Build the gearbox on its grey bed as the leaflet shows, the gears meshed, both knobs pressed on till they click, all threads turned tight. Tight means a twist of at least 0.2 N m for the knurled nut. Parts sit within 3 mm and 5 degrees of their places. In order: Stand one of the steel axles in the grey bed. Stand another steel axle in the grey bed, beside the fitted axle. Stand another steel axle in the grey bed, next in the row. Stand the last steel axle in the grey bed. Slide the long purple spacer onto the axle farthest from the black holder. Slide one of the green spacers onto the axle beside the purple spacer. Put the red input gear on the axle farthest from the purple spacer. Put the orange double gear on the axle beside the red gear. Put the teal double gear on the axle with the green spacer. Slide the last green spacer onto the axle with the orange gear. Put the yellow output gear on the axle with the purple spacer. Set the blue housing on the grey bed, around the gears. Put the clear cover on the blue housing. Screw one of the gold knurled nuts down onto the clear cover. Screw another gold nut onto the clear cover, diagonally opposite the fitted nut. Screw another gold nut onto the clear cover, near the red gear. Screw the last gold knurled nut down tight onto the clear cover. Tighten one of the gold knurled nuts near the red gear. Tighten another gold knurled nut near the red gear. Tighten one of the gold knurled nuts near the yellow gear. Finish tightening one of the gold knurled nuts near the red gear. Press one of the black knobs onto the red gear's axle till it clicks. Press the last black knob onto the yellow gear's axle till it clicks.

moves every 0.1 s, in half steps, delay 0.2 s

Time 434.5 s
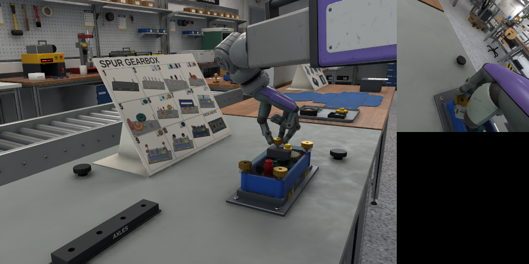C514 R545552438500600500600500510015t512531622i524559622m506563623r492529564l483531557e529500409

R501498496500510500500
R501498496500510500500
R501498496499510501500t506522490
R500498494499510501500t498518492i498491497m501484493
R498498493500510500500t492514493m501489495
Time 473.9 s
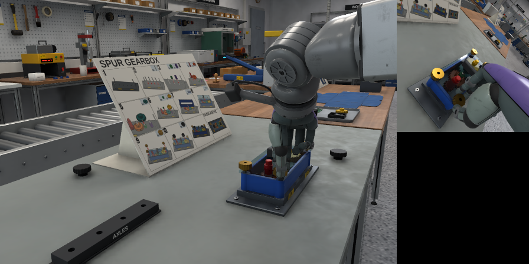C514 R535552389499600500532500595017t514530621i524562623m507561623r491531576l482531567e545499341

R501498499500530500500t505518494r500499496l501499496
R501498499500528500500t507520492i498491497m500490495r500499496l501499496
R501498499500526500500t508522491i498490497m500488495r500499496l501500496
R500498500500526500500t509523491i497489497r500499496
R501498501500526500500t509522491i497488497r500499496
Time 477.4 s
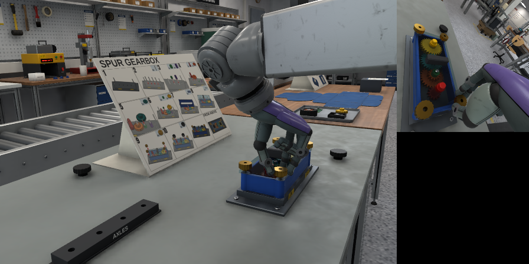C514 R534552389500600500596500527015t517531621i524559622m507563623r492529564l483530556e525499359

R501498493500468500500t500499500i500501500m500501500r500500501l501500500
R503498494500462500500r499500500l501500500
R503498497500438500500t499498500i500500499m501501500r500500499l501500500
R501498499500410500500t499499500i500501500r500500499l499500500
R503498497500398500500t499497499i501505500m500503499l499500500
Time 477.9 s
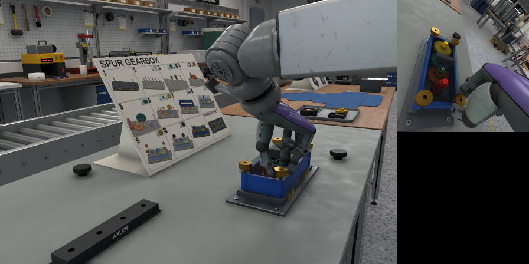C514 R534552389500600500585500553019t519529621i524562623m507565623r492529565l483530556e528499353

R503498497501394501500t498494499i500508499m500508499r500500503l500500505
R501498499501392501500t498494500i499508499m499507499r500499505
R501498499501400501500t498497501i499505500m499504500r499501509l500501510
R503498500503436503500l500501506
R504496501503476503500
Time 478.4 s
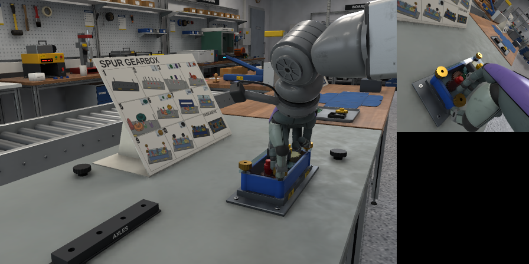C514 R534552389501600499508501600033t517523621i524570622m507572622r492528569l483530560e547499341

Rr500501503l500501502
Rt499500500r500501503l500501502
Rl500501502
R500500500r500501502l500501505
R500500500500502500500t500503500i500498500m500497500
R503502500499504501500t500505500i500497500m500496500
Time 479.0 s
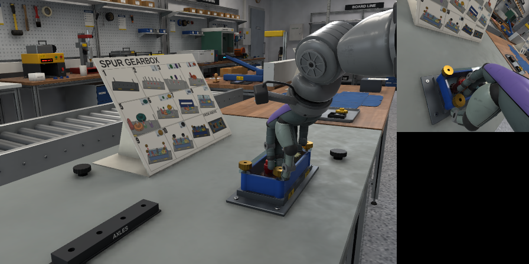C514 R534552389500600500489500599034t515523622i524571623m506572623r491531577l482532567e555498340

R503502500499504501500i500497500m500496500
R501500501500506500500t500504500i500497500m500496500
R500500500500506500500t500504500i500497500m500496500
R501500499500506500500t500499500i500497500m500496500
R501498499500506500500i500497500m500496500
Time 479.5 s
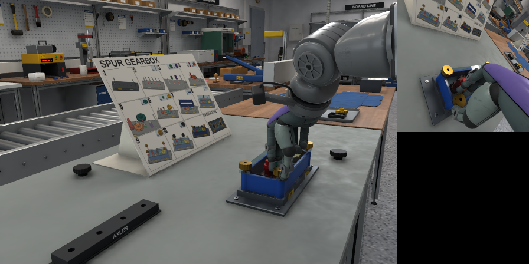C514 R534552389500600500493500600025t515527622i524568623m506567623r492531578l482532570e554499341

R500498500500506500500i500497500m500496500
R500500500500508500500i500496500m500498500
R501500499500512500500i500496500m500501500
R501500499500520500500i500496500
R503500500500528500500t500504499i499499500m500497499
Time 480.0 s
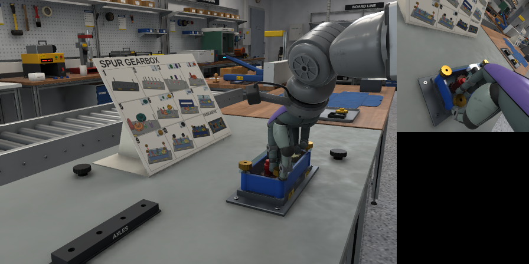C514 R534552389500600500500500600022t515527622i524563623m507563623r492531578l482532570e552499340

R503500500500532500500t501514496i499495498m499492497r500499497l501500498
R501500499500532500500t502522492i498490497m499488495r500499496l501499496
R501498499500532500500t502520493m499490496r500499496
R503498500499530499500t503514495i498492498m500492497r500499496l501499496
R503498500499528499500t504515495i498492498m500491497r500499496l502500496
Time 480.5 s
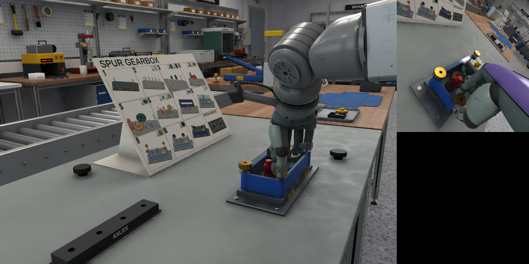C514 R534553389500600500526500597016t514530621i524561622m506562622r492531576l483532567e547499341

R503498500500526500500t506518494i498491498m500490496r500499496
R503498500500526500500t507521492i498489497m499488495r500499496l501500496
R503498500500526500500t508522492r500499496l500499496
R503498500500522500500t509522492r500499496l500499496
R503498497500516500500t511522491r500499496l500500497
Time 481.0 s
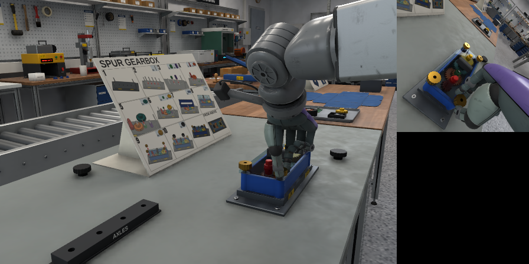C514 R534553389500600500549500587016t510530621i524560622m506562623r492529571l484531561e540499343

R503498497499512499500r500499496
R501498499500510500500
R500498500500508500500t511521491i497487496r500500497l500500499
R501498501499508501500
R500498503499514501500
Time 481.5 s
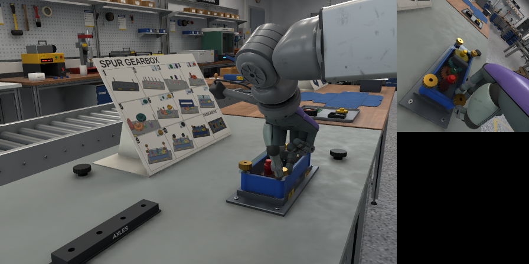C514 R535553389500600500560500580015t511531621i525561623m505561622r492528566l483531557e537499345

R499498501500520500500t512522492r500501498
R499498501500524500500
R500498500500526500500
R500498500500522500500t513523491
R503498500500516500500t508522491
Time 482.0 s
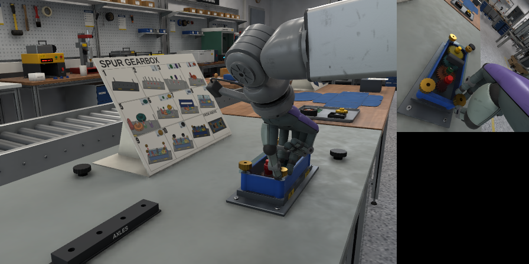C514 R534553389500600500572500570015t514530621i524560622m505561622r492528564l483531556e534499347

R503498500500512500500
R503498500500510500500
R503498500500510500500
R503498500499510501500
R503498500499510501500
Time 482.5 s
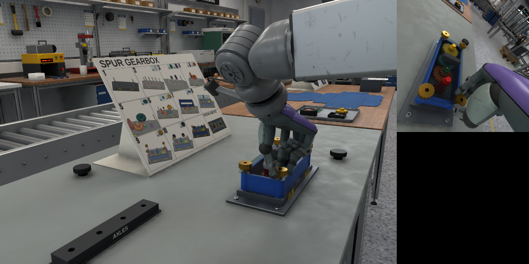C514 R534553389500600500580500560016t515531621i524560622m505562622r492529564l483531556e531499350

R503498500500508500500
R501498499500510500500
R503498497500510500500
R503498497500510500500t499518493m500486494
R503498497500510500500
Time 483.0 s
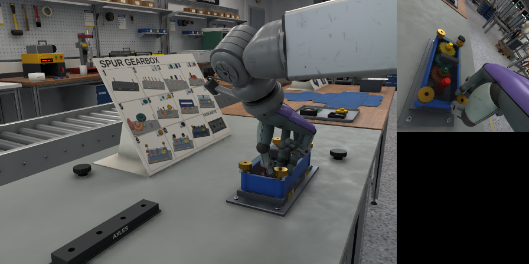C514 R534553389500600500584500554013t522533621i524559622m505562623r492529564l483531556e529499352

R504498496499514499500
R504498496500520500500t498518492i497491497
R504498496499518501500
R503498494499510501500
hold
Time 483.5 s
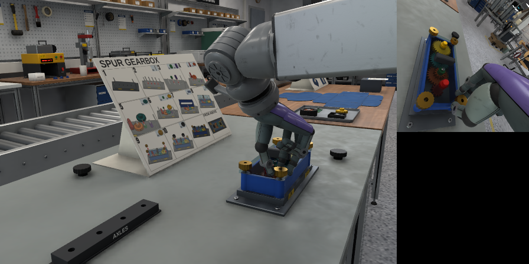C514 R534553389500600501590500543014t519532621i523558622m506563623r492529564l483531556e527499354

Rt499519493i499492498
hold
R501498499500500500500
hold
Rt498520492i498494498
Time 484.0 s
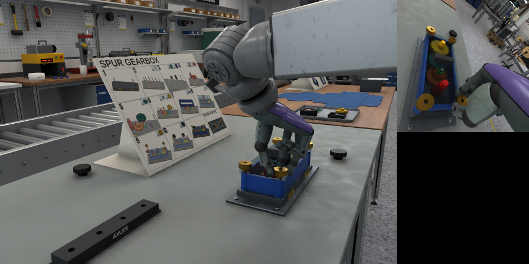C514 R534552390500600500591500541014t518532621i524557622m506563623r492529564l483531556e527499355

hold
R501498499
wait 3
R501498499
hold
Rt498520492i499495498m500485493
hold
Rt498516494i499496499m499488495
R503498494500488500500t499506498i500498499m499495498
R503498491500476500500t500499500i500501500m499500500r500500499
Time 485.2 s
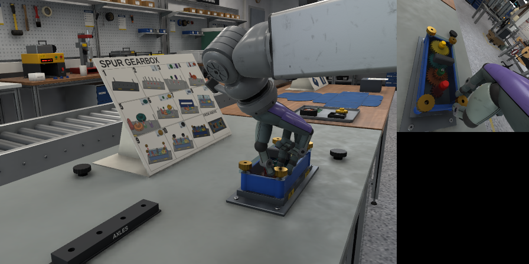C514 R534552390500600500591500541014t516531621i523557622m507563623r492529564l483531556e526499356

R503498491500470500500m500501500r499500500
R504498493500464500500i499500500m500501500r499500500
R504498496500448500500t499499500m500501500r500500499
R503498497500428500500t499498500i499501500m500502500r501500500
R503498497499418501500t498494500i499507501m500506500r500500503l500500502
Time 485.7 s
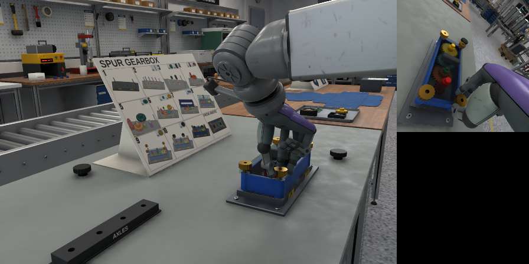C514 R534552389500600500578500563019t518529621i524561623m506565623r492528564l483531556e530499350

R503498497501418501500t498491500i499510500m500509500r499501506l500500505
R503498497501446501500t498494500i500512499m500506499l500501510
R503498497501480501500t499499501i501507500m500502500r499502509l500501506
R500500500501496501500i501502499
Rt500502500i501499500l500500505
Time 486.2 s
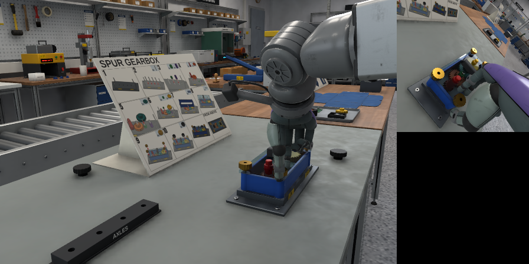C514 R534552389500600499529500596036t515521622i523572623m506573623r492529571l483531563e544499341

Rt500503500i500497500m500499500r500501503l500501507
R504498501500502500500t500506500i500495500m500495500
R506500500500504500500i500495500
R504500501501506501500t500505500i500494500m501495500l500501501
R503500500500506500500t500505500i500495500m500495500
